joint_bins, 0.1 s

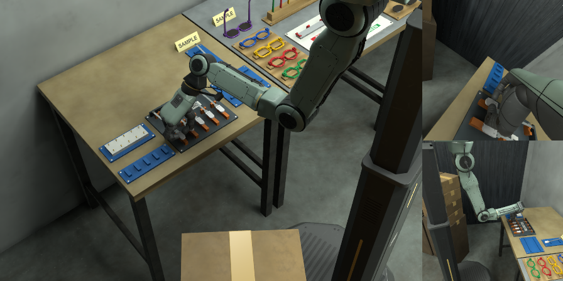R joints 1 10 87 36 -85 -73, 547 115 23, 0 0 -100, 29 96 0, 4, tips 22 40 128, 24 72 130, 8 54 76, -14 52 68. Torso joints 741. Base. Camera -288 944 1324, 43 -50 -75, -80 -60 -5

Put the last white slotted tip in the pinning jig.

128 128 126 129 129 126 0 128 128 128 128 128 128 128 128 128 128 128 128 128 128 128 128
